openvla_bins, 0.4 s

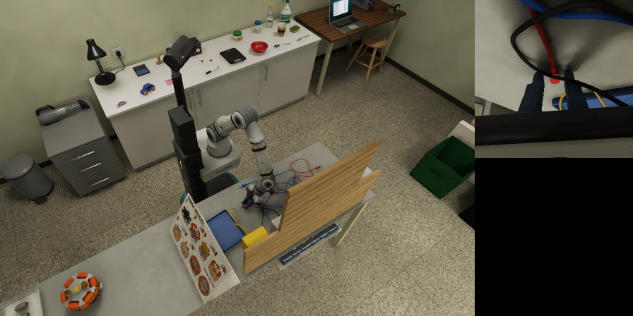R 45 267 1655, -53 66 53, 34 74 -58, 25. Base. Camera 1481, -1 -62 -78

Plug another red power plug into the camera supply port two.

128 130 130 128 127 127 0 128 128 128
